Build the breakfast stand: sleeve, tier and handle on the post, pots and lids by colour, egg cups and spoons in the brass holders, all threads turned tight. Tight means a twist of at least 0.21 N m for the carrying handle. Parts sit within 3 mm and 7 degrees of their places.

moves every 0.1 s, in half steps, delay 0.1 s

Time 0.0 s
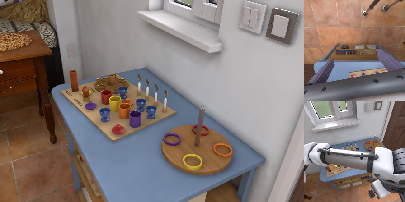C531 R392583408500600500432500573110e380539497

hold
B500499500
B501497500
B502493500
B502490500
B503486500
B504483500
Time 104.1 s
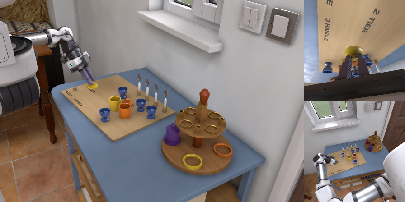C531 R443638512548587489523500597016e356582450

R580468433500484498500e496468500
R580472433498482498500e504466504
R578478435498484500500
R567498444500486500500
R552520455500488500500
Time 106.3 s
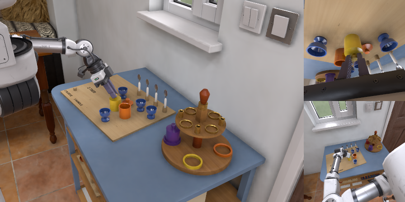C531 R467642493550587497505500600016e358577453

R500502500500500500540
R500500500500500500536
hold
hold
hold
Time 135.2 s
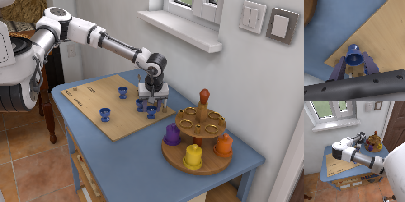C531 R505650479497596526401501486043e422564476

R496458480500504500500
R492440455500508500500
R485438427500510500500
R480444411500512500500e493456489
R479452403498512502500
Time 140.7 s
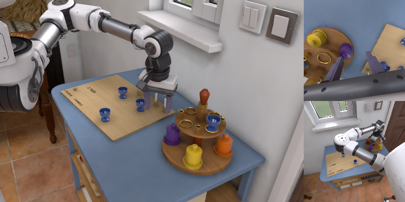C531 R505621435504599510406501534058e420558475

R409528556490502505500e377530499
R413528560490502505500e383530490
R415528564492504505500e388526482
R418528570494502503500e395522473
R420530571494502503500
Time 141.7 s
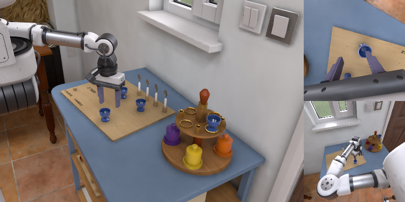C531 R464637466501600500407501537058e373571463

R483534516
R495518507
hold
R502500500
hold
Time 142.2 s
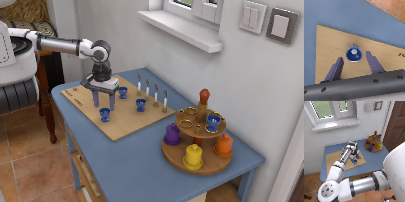C531 R459644471501600500407500537058e369574461

R500502500
R500512500
R500522500
R500526500
R500526500500500500476
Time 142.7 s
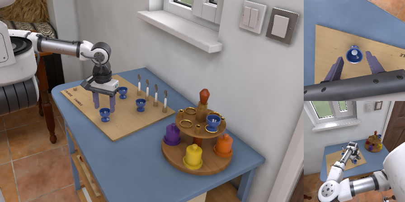C531 R459647471500600501407500537058e370576462

R500520500
R500512500
hold
hold
hold
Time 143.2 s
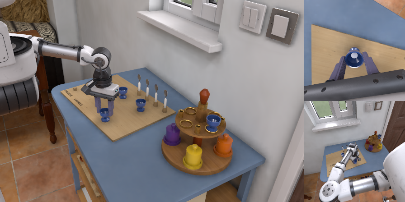C531 R459650471501600501407500537042e370578462

hold
R506478497
R515452491
R538436477e536466519
R561434460e561464531
R580440449e582468539
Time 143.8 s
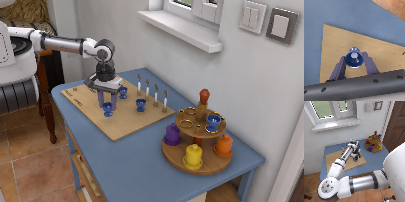C531 R467639466500600501407500537042e376572465

R585448444e594474538
R587456444e597474533
R589460444e601478529
R591458444500498500500e607478525
R591460442e612474516
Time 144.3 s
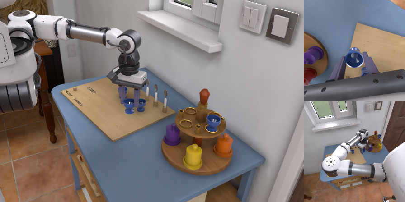C531 R490627452500600501407500536042e402565474

R589460442e609474508
R589460442e606476501
R589458444e606480495
R591460444e607478486
R591464442e608476478
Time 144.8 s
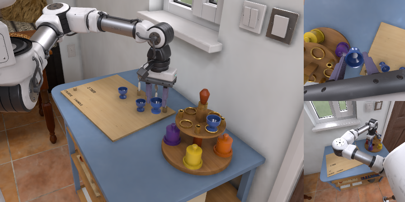C531 R513616437500600501407500536042e431559474

R589470442e604480473
R582488447e594492472
R570508456e576502475
R544524474
R519530490
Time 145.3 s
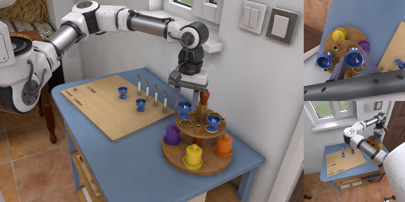C531 R532615425500600501407500536042e453557468

R502520500
R498508500
hold
R500500500
hold
R500504500
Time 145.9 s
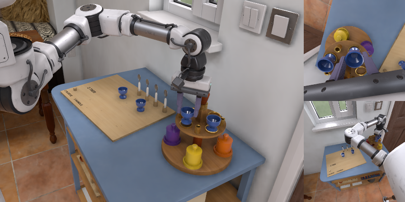C531 R533618425500600501407500536042e453559468

R502508500
R502512500
R500512500
R498512500
R500510500500500500515
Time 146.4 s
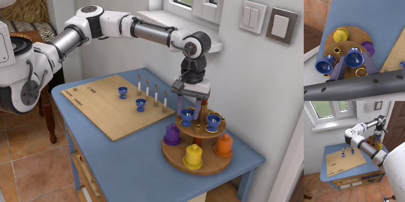C531 R533620425500600501407500536042e453560469

R500506500
hold
hold
hold
hold
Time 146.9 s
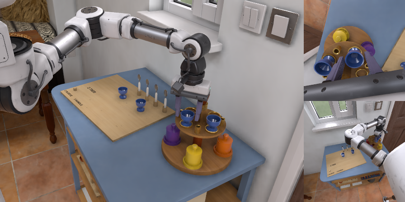C531 R533621425500600501407500536057e453561469

hold
hold
R498476502
R493454507
R468454529e459476510
R442472551500498500500e426486523
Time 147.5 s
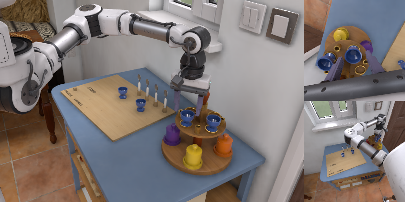C531 R530614427500600501407500536057e450558469

R426494567e406500528
R422512571498498500500e402508525
R426524575e403516521
R431528576500498500500e407516514
R437528582
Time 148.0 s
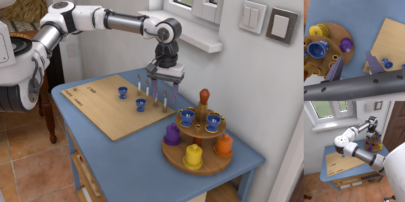C531 R511617445501600500406501534057e425560475

R442528588500496502500
R452530593
R461530598e446518499
R469530599502498500500e456514498
R475532601
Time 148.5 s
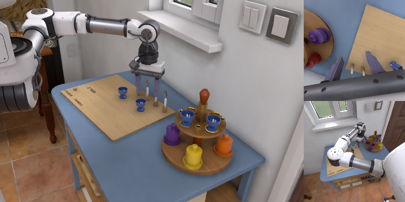C531 R500624467500600500405500533057e410565475

R480540596500498500500
R482554590500498500500
R486562568e490530501
R490566547502498500500
R496554524
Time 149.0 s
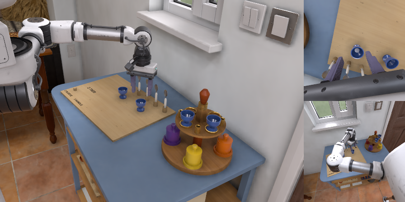C531 R494639490500600500405500531057e405574475

R499540510
R500520502
R500506500
hold
hold
R500512500
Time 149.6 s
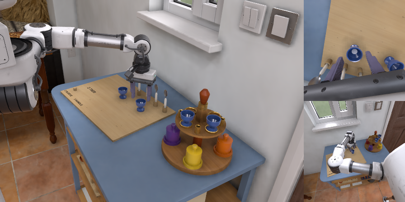C531 R494644491500600501405500530057e405577476

R500522500
R500528498
R500526498500498500477
R500520500
R500512500e500498500
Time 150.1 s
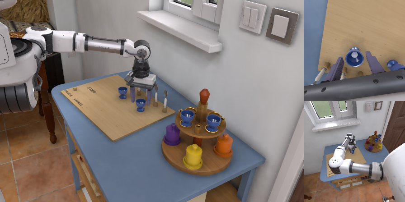C531 R494650491500600500404500530057e405580476

hold
hold
hold
hold
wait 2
R504474496
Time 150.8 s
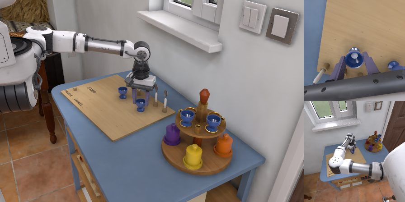C531 R494650491501600500404500530043e405579476

R511446489500498500500
R531426469500496500500
R550424447500494500500e545462504
R564430432500494500500e558460503
R570438426500492500500e566462500
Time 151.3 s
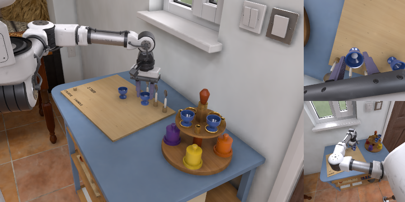C531 R502635483500600501404500527043e412571476

R573446423500492500500e572468498
R573444423500494500500e578472495
R573446423498494500500e580472491
R573448423500494500500e579474487
R573448423500492500500e583470481
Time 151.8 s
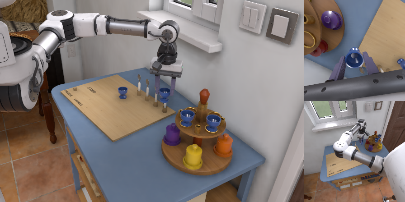C531 R521621463500600500402500520043e433563475

R573452423500494500500e584476476
R568472428500494500500e578484475
R561496436500494498500e568492476
R539518460
R517530484
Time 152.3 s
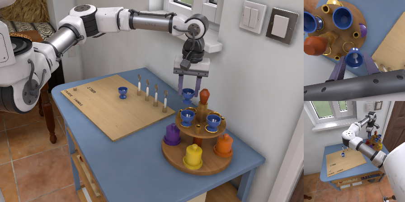C531 R538614445500600501401500515043e451560469

R502524498
hold
hold
hold
R500502500
R500506500
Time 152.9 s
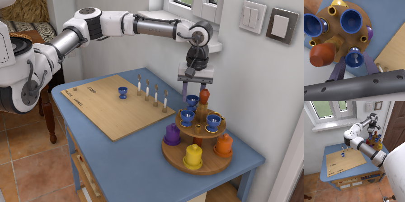C531 R539618444501600501401501515043e451562470

R500510500
R500512500
R500512500
R498510500
R498508500500500500514
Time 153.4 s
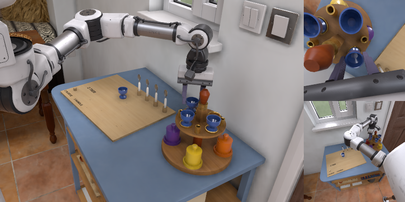C531 R539621444501600500401501515043e451563470

hold
hold
hold
hold
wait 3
R498476502
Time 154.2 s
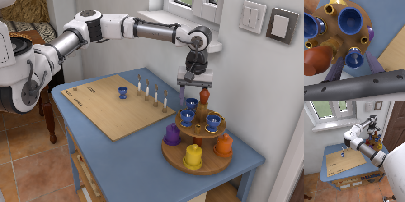C531 R539621444501600500401501515057e451564470

R493454509
R469456535500502500500e463478509
R445474563500506500500e437484518
R431498578500506502500e420500523
R427514581498506502500e418512521
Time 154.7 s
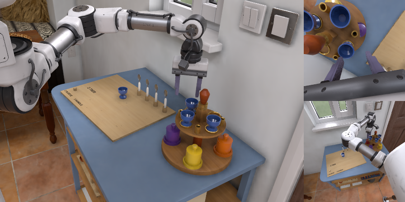C531 R531614453501600501402501517057e440560473

R427526581498506500500e415520520
R429528581500506500500e419520515
R429528581502504500500e420516509
R429530579500504500500e424514505
R427532581500506502500
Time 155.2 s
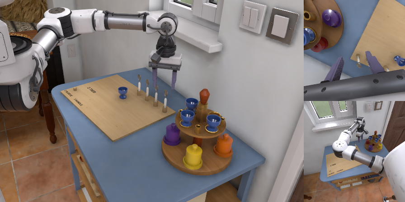C531 R512620474501600500402501522057e419565476

R429528581500506502500
R429528579500506500500
R429530581500504500500e441518495
R429530581500504500500e445512493
R429530581502506500500e451512492
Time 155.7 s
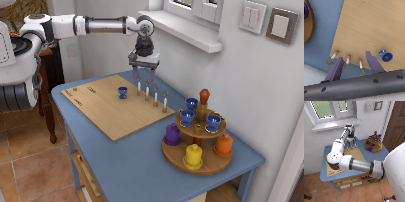C531 R493628495500600500404500527057e403570475

R429534579502506500500e453522492
R433540576500506500500e463526493
R442546565e473522494
R453548554500504502500
R469542535
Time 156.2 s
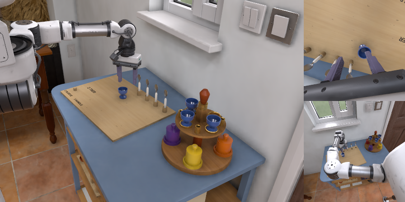C531 R476638513501600500405501531057e394576473

R485534517502502500500
R494520505
hold
R500500500
hold
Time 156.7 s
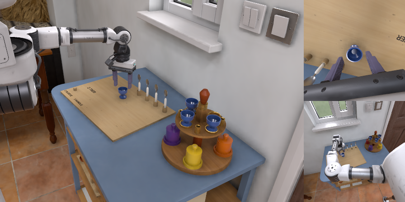C531 R473644517500600501405500532057e393579473

R500502500
R500510500
R500522500
R500528500
R502526500500500500477
R500518500
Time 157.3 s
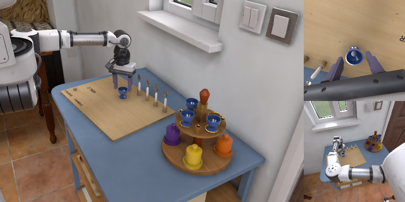C531 R473648517500600501405500532057e393581473

R500512500
hold
hold
hold
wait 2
R505476493
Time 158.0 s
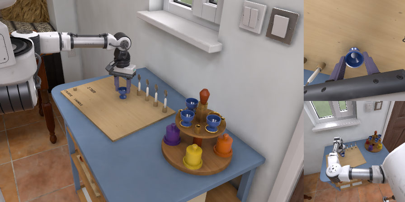C531 R473650517500600501405500532043e394582473

R515450485e504468504
R535434467500502500500
R556432449
R571440435500504500500e539468509
R576446431500504500500e545466508
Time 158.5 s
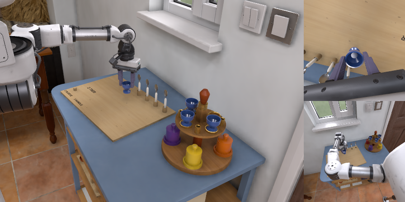C531 R482637509500600501406500533043e398574474

R578452427500504500500
R578454427498504500500
R578456427e561476505
R580458427500504500500e564472502
R580458427e568476500
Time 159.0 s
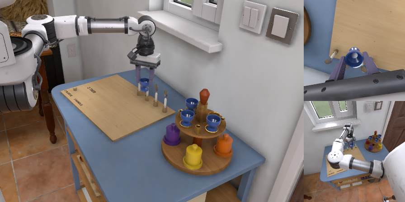C531 R502625490500600500407500536043e414567476

R580456427500504500500e574480497
R578458427e576478493
R578458427500504498500e577476489
R578458427500504498500e579476485
R580456427500504500500e584474478
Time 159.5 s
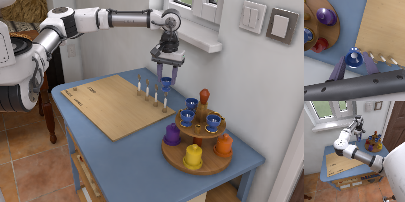C531 R523614471500600501408500540043e434561474

R580456427500504500500e586476474
R580460427e586480470
R580464427500502500500e585482464
R582472424500504500500e587486458
R582494424e584498456
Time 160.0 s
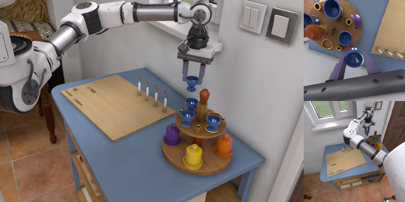C531 R541604454500600501409500542043e452557468

R576520429500504498500e579510459
R555552447e556526473
R535568469500504498500e533534487
R515564487
R506546495
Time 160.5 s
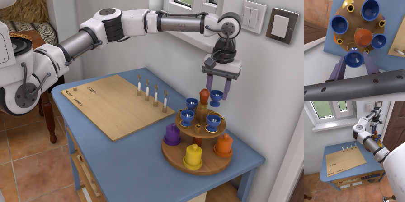C531 R558613439500600500411500545043e470562460

R498524500
hold
hold
hold
R500500500
R500504500
